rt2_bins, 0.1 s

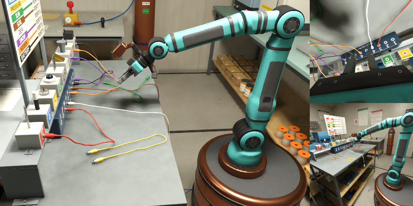R 723 -26 951, 73 -1 -69, 15 98 14, 31. Base. Camera 703 1149 1521, -10 -86 -51, -99 10 4

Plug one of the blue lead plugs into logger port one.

0 128 128 128 128 128 128 182 116 128 128
